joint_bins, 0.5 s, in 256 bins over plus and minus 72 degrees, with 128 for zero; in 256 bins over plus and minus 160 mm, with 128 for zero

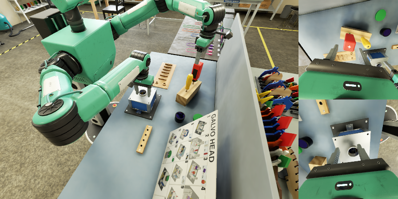R joints 108 39 -99 123 -77 84 -8, 452 -120 132, 0 1 -100, -100 -1 0, 58. L joints 117 18 -110 66 -62 92 24, 701 111 251, -1 1 -100, -33 -94 0, 65. Torso joints 567. Base. Camera 669 -586 666, -24 61 -75, 94 33 -3

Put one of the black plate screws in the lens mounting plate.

122 147 122 120 119 128 101 50 128 128 128 128 128 128 128 150 128 128 128 128
